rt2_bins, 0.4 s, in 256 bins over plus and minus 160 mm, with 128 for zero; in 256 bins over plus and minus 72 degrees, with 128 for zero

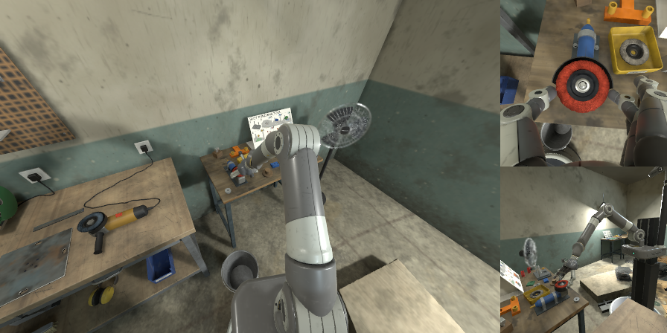R 794 85 113, 53 23 -82, 39 -92 0, 93, tips 0 -61 176, 30 96 176, 0 55 178, -30 95 177. Base. Head -8 43. Camera 22 144 875, 73 -11 -68, -15 -99 0

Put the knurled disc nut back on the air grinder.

0 127 130 143 125 129 132 97 128 124 128 128 140 120 128 126 128 128 140 120 128 128 128 128 128
